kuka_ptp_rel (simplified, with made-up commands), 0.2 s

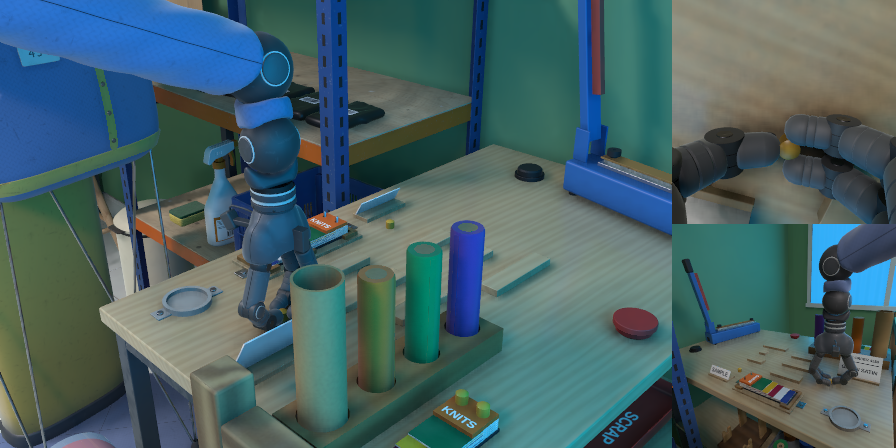R joints 109 24 -119 105 -66 11 70, 739 -72 2, 0 0 -100, -16 99 0, 1, tips 0 -14 158, 15 10 160, -15 10 160. Torso joints 630. Camera 1415 -709 603, -60 67 -44, 75 66 -2

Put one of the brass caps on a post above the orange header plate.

PTP_REL {A1 0.89, A2 0.16, A3 0.66, A4 0.37, A5 -0.77, A6 0.86, A7 0.22}
GRIP(0.6)
SET_index({index_x 0.0, index_y -1.2, index_z -0.5})
SET_middle({middle_x 0.0, middle_y -1.0, middle_z -0.5})
